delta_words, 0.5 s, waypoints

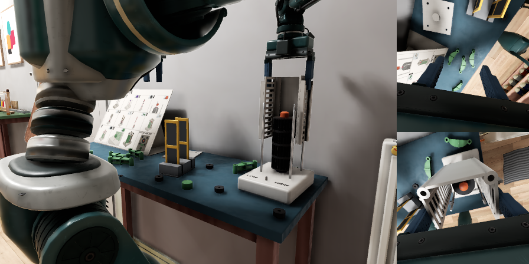R 243 -2 701, 0 100 0, 75 0 -66, 99. L -162 -28 918, 0 100 0, -42 0 -91, 66. Base. Camera 285, 0 18 98, 100 0 0

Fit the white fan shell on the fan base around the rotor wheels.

R left 1 down 81 tipaway 0 close 6 L tipaway 0 B500500500
